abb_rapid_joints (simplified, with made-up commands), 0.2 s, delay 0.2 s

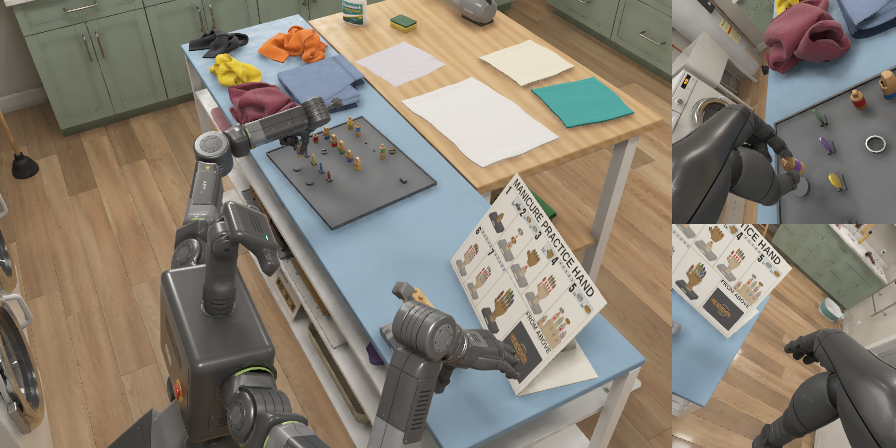R joints 156 69 -85 93 -83 109 -154, 412 -399 323, 0 0 -100, 100 0 0, 96, tips 15 -12 123, 21 106 124, 4 106 125, -13 107 122, -28 104 102. L joints 136 65 -123 67 63 -104 103, 485 658 72, -2 6 -100, 34 -94 -6, 4, tips 15 -32 124, 16 -58 125, 6 -44 71, -10 -40 63, -21 -39 57. Torso joints 144. Base. Camera -13 -940 1296, 26 69 -68, 92 -40 -5
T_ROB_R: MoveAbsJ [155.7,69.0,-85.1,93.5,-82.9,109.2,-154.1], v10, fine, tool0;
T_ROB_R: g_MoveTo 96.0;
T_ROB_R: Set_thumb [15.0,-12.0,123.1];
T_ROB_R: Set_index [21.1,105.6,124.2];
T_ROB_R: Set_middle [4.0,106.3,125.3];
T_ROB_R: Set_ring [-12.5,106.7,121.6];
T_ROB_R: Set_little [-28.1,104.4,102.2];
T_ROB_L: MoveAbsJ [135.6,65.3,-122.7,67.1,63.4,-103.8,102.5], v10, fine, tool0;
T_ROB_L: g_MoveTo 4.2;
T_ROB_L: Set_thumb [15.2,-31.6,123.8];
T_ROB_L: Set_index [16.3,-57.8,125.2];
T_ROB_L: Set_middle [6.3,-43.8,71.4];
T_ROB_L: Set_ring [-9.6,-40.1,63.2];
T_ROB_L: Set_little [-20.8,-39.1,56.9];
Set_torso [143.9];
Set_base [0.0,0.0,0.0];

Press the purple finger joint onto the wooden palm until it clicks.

T_ROB_R: MoveAbsJ [155.4,69.2,-85.2,93.8,-82.9,108.9,-154.0], v10, fine, tool0;
T_ROB_L: MoveAbsJ [143.5,70.4,-122.3,85.4,61.6,-104.6,95.3], v400, fine, tool0;
T_ROB_L: g_MoveTo 0.0;
T_ROB_L: Set_thumb [16.8,-42.4,120.6];
T_ROB_L: Set_index [17.9,-47.6,122.2];
T_ROB_L: Set_middle [6.3,-43.9,67.4];
T_ROB_L: Set_ring [-9.5,-40.1,59.2];
T_ROB_L: Set_little [-20.6,-39.9,53.5];
Set_torso [145.5];
Set_base [0.0,0.1,0.0];
